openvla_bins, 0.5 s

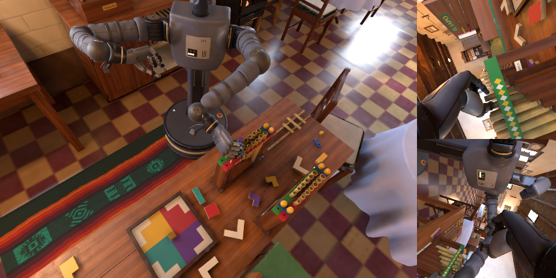R -190 -266 870, 78 58 23, 42 -76 49, 14, tips 15 27 124, 15 67 125, 6 43 74, -10 40 66, -21 39 60. L 129 44 835, 90 25 37, 0 -83 57, 10, tips 15 -29 125, 15 -64 126, 7 -45 64, -10 -42 57, -22 -41 52. Base. Camera 1730, 8 -53 -84

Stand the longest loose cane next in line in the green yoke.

128 128 128 128 128 128 37 128 128 128 128 128 128 128 128 128 128 128 128 128 128 128 131 120 118 129 126 129 25 128 128 128 128 128 128 128 128 131 128 129 132 128 128 130 128 128 128
